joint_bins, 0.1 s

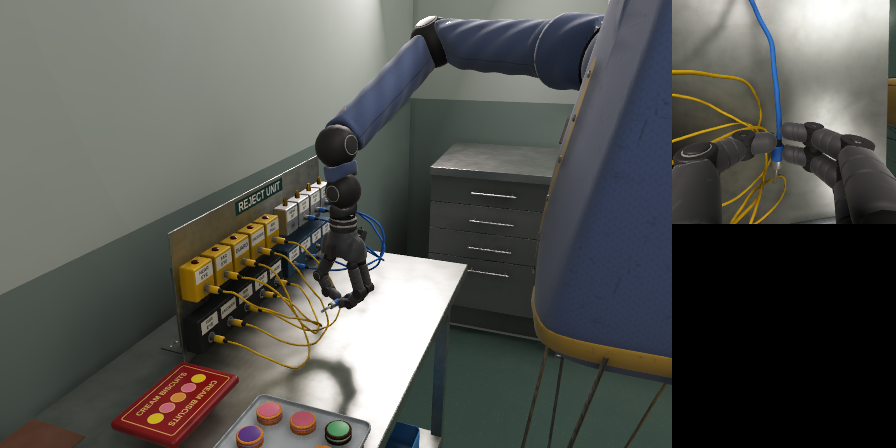R joints 95 45 -122 122 -62 -11 -1, 591 -232 79, 0 3 -100, -96 28 1, 4, tips 0 -20 159, 15 5 160, -15 8 162. Torso joints 859. Base. Camera 148 821 689, 37 -86 -35, -92 -39 -2

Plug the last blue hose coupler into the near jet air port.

133 133 128 133 125 130 153 0 128 129 128 128 127 128 128 128 128 129 128 128 128
